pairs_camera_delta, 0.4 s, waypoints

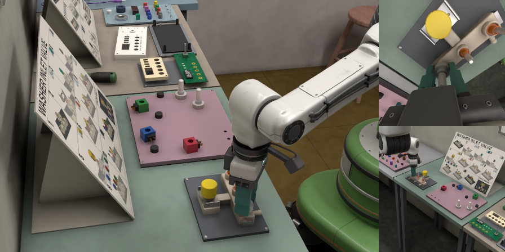R 110 151 1060, -2 84 55, 37 -50 78, 31. Base. Camera 744, 2 -84 -55

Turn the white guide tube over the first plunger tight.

position x=+0 y=+0 z=+0 rotation rx=-0.7 ry=+41.8 rz=+27.0 grip=-30 | base forward=+0 left=+0 turn_left=+0.0
